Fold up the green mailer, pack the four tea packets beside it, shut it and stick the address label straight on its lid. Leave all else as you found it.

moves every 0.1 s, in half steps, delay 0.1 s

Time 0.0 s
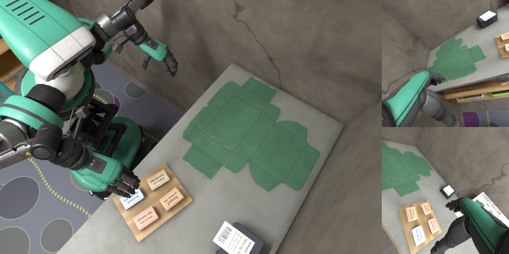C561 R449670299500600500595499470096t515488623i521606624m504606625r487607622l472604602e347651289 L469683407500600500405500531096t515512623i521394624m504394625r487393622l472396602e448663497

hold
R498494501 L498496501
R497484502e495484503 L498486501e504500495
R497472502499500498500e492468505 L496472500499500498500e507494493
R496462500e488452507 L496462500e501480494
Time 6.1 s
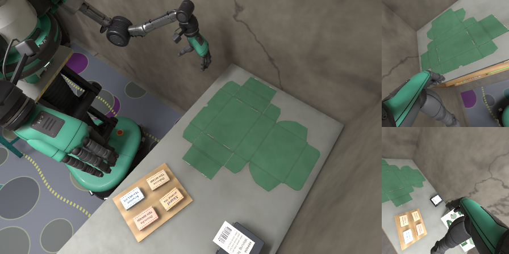C561 R447617296500600497596499472096t515488623i521606624m504606625r487607622l472604602e340585297 L501696432468594513413466536096t515512623i521394624m504394625r487393622l472396602e426681459

R463520450488488503500
R458526446488484503500e464538481
R455536446486480504500
R456544447483476504500 L500498500
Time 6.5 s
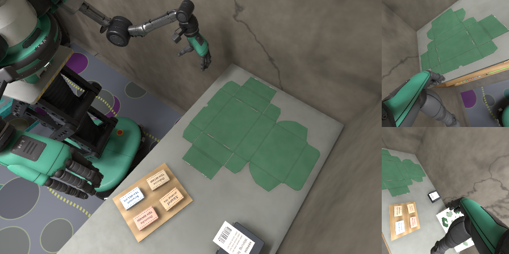C561 R438622285499599488598498482096t515488623i521606624m504606625r487607622l472604602e333592293 L501696431468594513413466536096t515512623i521394624m504394625r487393622l472396602e426681459

R459552455482472505500e468570476
R466560465480466506500e471576478
R476568477480460506500e480586480
R489572490479458504500e495594482
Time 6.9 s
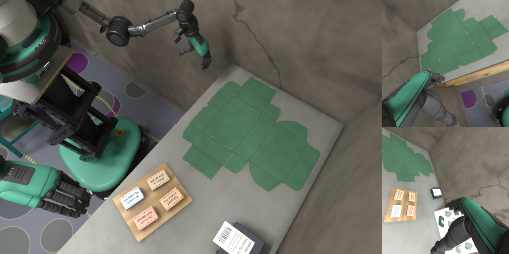C561 R430634275500597474600501505096t515488623i521606624m504606625r487607622l472604602e326607288 L501696431469594513413466536096t515512623i521394624m504394625r487393622l472396602e426680459

R504572502479456501500
R518568512483460499500e518600491
R531570518487468499500e534598497
R539568520494478499500e550600503
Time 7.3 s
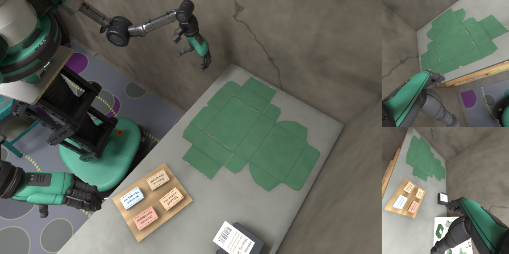C561 R432649275509592463594504534096t515488623i521606624m504606625r487607622l472604602e327629284 L501696431469594513413466536096t515512623i521394624m504394625r487393622l472396602e426681459

R545564518503492501500e560598511
R549574516509506503500e568596520
R551576517516516506500e573592529
R552580526521524510500e577584538
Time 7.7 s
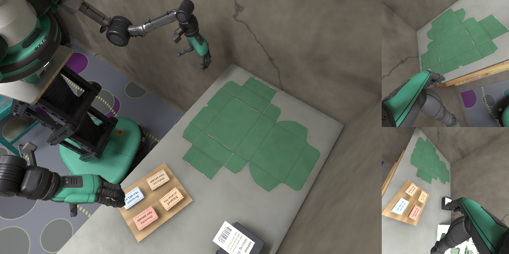C561 R442665279509594467593504537096t515488623i521606624m504606625r487607622l472604602e339651287 L501696431469594513413466536096t515512623i521394624m504394625r487393622l472396602e426680459

R553580537522526512500e578576547
R554574551521524515500e580566553
R554570565520522516500e578556559
R552560576517520515500e576548563
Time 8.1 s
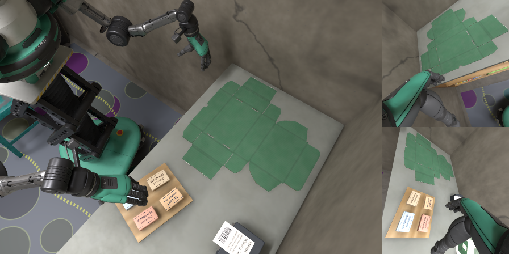C561 R453682288495598482597509521096t515488623i521606624m504606625r487607622l472604602e356667296 L501696431469594513413466536096t515512623i521394624m504394625r487393622l472396602e426680459

R549550583513518516500e573538565
R546542587511516517500e570528567
R544532590508512516500e565520567
R537522590507510515500e558514565
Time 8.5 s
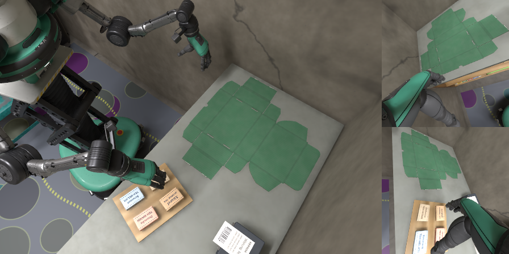C561 R463693307481598494598520509096t515488623i521606624m504606625r487607622l472604602e373676310 L501696431469594513413466536096t515512623i521394624m504394625r487393622l472396602e426680459

R530516588504508514500e551510560
R529508581502508511500e544504557
R523504573501506509500e538500552
R517500563500504507500e531498544
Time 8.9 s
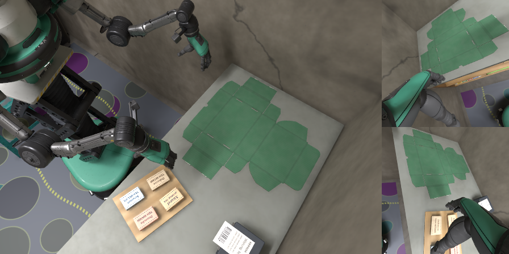C561 R470696326471596499596529504096t515488623i521606624m504606625r487607622l472604602e384678324 L501696432469594513413466536096t515512623i521394624m504394625r487393622l472396602e426680459

R511500555500504507500e524498537
R509498544e520498530
R508496531499502503500e514498522
R502498518
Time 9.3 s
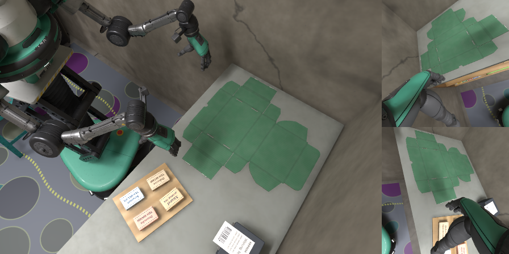C561 R472696337467594499594533502096t515488623i521606624m504606625r487607622l472604602e390677332 L501696432469594513413466536096t515512623i521394624m504394625r487393622l472396602e426680459

R500500507
hold
hold
hold
B502504497
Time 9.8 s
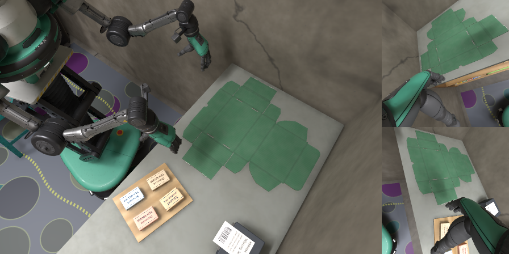C561 R472696338466594499594534501096t515488623i521606624m504606625r487607622l472604602e391677334 L501696431469594513413466536096t515512623i521394624m504394625r487393622l472396602e426680459

B507512491
B514522483
B521532476
B526540470
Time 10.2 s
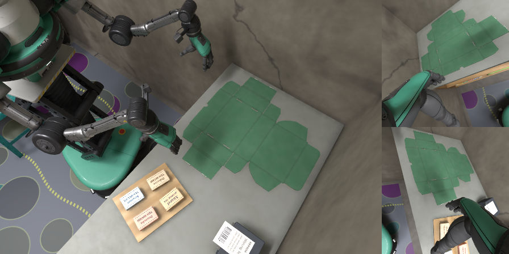C561 R473696338467594501594533499096t515488623i521606624m504606625r487607622l472604602e393677336 L504695431469594514414466538096t515512623i521394624m504394625r487393622l472396602e431680460

B530546466
B533551462
B535554459
B536555457
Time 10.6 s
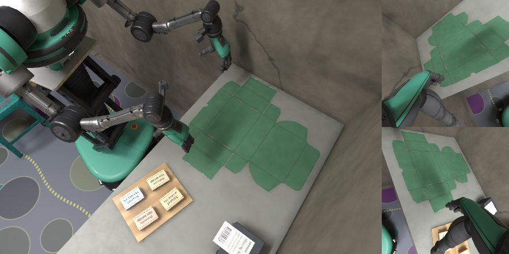C561 R485696341466594504594534489096t515488623i521606624m504606625r487607622l472604602e403677347 L525696430471594517418466546096t515512623i521394624m504394625r487393622l472396602e454680467

B536554458
R501500499 B534552461
B531547464
B527541468
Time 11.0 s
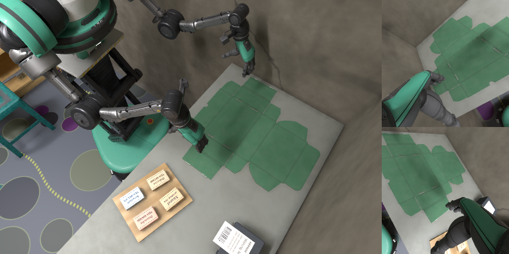C561 R498696343467594508591534478096t515488623i521606624m504606625r487607622l472604602e417677358 L548696426473594520425466556096t515512623i521394624m504394625r487393622l472396602e482680471

B522534474
B516526481
B510516488
hold
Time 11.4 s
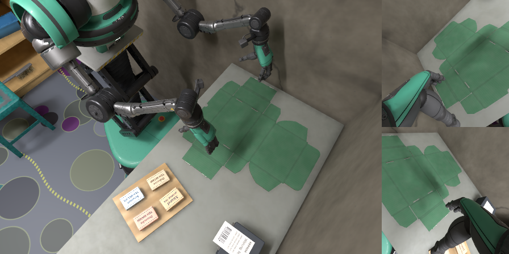C561 R506696342467594510589534470096t515488623i521606624m504606625r487607622l472604602e427677365 L563696421474594523429466562096t515512623i521394624m504394625r487393622l472396602e501680471

hold
B500500500
E505510
E516536
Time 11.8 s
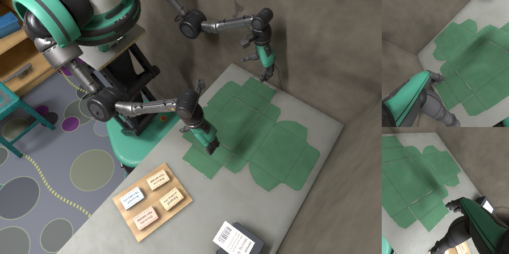C561 R506696342468594511589534470096t515488623i521606624m504606625r487607622l472604602e428677365 L564696420475594523430466563096t515512623i521394624m504394625r487393622l472396602e503680471

E531569
E543597
E548609
E544600
